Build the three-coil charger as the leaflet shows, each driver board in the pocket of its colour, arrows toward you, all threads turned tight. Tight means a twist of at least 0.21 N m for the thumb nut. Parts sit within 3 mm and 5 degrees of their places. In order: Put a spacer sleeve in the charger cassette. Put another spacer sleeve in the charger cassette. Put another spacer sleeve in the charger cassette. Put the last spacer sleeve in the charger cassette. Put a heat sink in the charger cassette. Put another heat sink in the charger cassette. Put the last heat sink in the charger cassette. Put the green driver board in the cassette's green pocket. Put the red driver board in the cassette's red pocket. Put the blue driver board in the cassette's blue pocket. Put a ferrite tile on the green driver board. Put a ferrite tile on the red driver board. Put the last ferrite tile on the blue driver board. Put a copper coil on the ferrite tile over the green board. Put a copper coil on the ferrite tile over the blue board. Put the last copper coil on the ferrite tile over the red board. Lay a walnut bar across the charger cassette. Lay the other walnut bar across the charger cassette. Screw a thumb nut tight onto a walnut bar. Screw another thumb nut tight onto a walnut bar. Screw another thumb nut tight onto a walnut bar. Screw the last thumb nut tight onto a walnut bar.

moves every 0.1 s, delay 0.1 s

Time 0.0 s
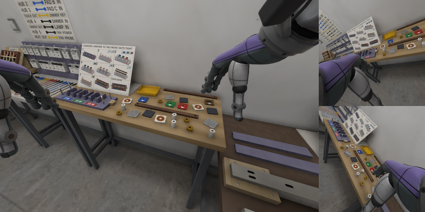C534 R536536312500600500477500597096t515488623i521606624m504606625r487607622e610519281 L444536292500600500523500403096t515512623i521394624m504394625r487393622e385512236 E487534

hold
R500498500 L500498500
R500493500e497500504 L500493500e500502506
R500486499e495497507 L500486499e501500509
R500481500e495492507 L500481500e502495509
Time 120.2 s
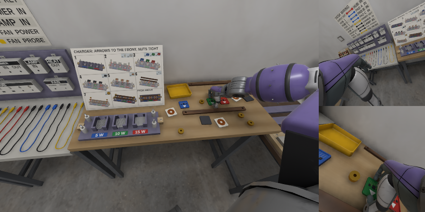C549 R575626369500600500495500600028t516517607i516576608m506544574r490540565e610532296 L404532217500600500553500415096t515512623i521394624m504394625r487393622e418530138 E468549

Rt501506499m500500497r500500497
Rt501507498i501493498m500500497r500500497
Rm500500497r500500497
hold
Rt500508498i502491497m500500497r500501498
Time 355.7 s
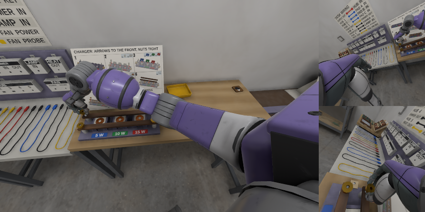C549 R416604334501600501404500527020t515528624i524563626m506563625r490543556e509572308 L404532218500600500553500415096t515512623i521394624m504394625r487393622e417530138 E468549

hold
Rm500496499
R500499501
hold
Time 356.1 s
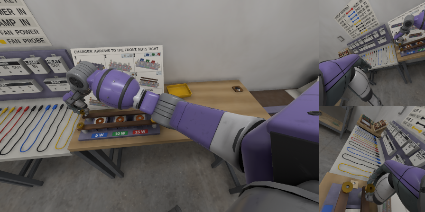C549 R416604334501600500404500527020t515528624i525562626m507563625r490543556e509572309 L404532218500600500553500415096t515512623i521394624m504394625r487393622e417530138 E468549

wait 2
R500501500
R499502500499500500500
R499503499
R499502500
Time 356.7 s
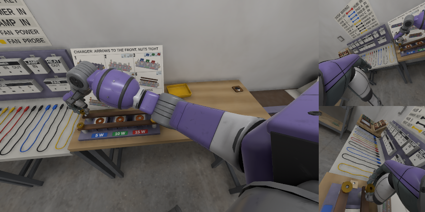C549 R416604334501600500404501527020t515528624i525562626m507563625r490543556e509572308 L404532218500600500553500415096t515512623i521394624m504394625r487393622e417530138 E468549

R500503500
R500503500
R500504500
R500504500
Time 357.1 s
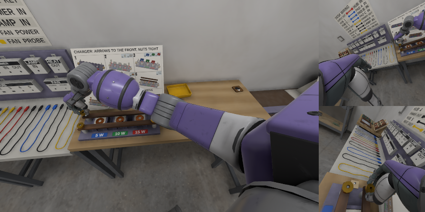C549 R416606334500600500404501527020t515528624i525562626m507563625r490543556e509572308 L404532218500600500553500415096t515512623i521394624m504394625r487393622e417530138 E468549

R500504500
R500504500
R500503500
hold
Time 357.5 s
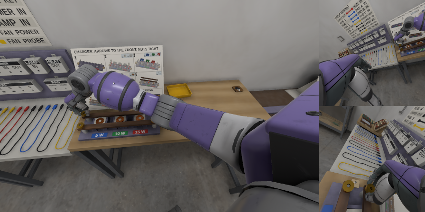C549 R416607334500600500404501527020t515527624i524562626m507562625r490543556e509572308 L404532218500600500553500415096t515512623i521394624m504394625r487393622e417530138 E468549

hold
Rt502507499i499496499m500498499
R501502500t500501500i500500501m500500501
R501503500t500499500i500501500m500501500
R500503498t500499500i500501500m500502500
R497502489t500498499i500502499m500502499
R496501480t500497500i500503500m500503500
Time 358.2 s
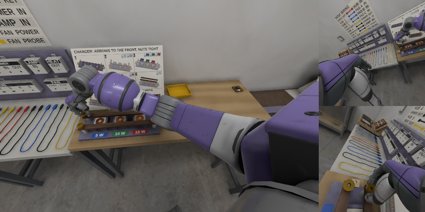C549 R416608334501600500404501527024t515526625i525564626m507565626r490543556e509573307 L404532218500600500553500415096t515512623i521394624m504394625r487393622e417530138 E468549

R504500480t500497500i500504500m500503500
R513499489t500499500i500504500r500499502
R512500508m500502500r500499505
R505500525i499502500r500499505
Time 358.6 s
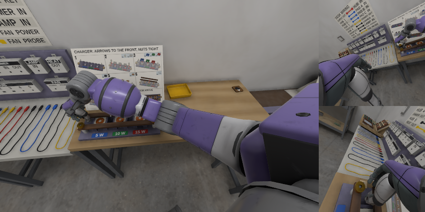C549 R418608327500600500404500527031t515523624i525568626m507570626r490542557e512577307 L404532218500600500553500415096t515512623i521394624m504394625r487393622e417530138 E468549

R509501534r500499505
R513501534500501500500m498493498
R494501522i499495499m498493498
R472499509i499490498m499498499
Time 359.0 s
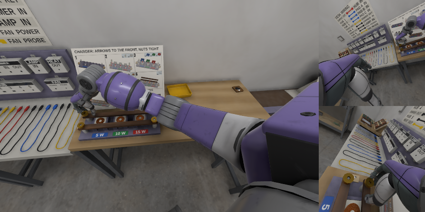C549 R421608339500600499404501527033t515523624i524574626m507569625r490541563e511572309 L404532218500600500553500415096t515512623i521394624m504394625r487393622e417530138 E468549

R475499492t500501500i500497499m500501500r500500501
R491499481r500500502
R494500477
R490500477t508503500i500501500
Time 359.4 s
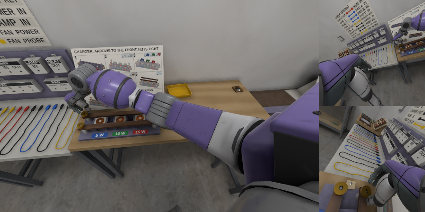C549 R414608336501600500404501527034t508520624i524568625m506569625r490541564e506571306 L404532218500600500553500415096t515512623i521394624m504394625r487393622e417530138 E468549

R504499476t510507500
R523500481t508510499e528518504
R523501502t501503500
R510500522t498500500r500499501
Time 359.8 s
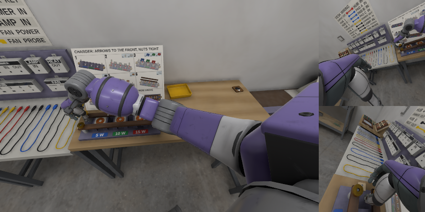C549 R418608328500600500404500527030t518525624i524569625m506571625r490541565e513576307 L404532218500600500553500415096t515512623i521394624m504394625r487393622e417530139 E468549

R510500533m499496499
R512501532m498491498
R494501523i498495500m499492499
R473500510i498491499m500498500
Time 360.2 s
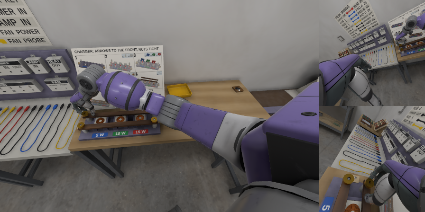C549 R421608339500600499404500527032t516525624i525574626m506569625r490540566e511572310 L404532218500600500553500415096t515512623i521394624m504394625r487393622e417530138 E468549

R476499492i499497500m500501500
R491500480
R493500477i500501500
R490500477
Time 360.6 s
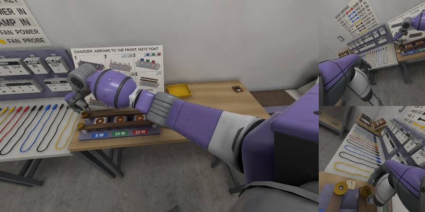C549 R414608336501600500404501527034t508520624i523569625m506569625r490540566e506571307 L404532218500600500553500415096t515512623i521394624m504394625r487393622e417530138 E468549

R504500476t510507500
R523500481t507510499
R523501502t501503500
R510499523t498500500
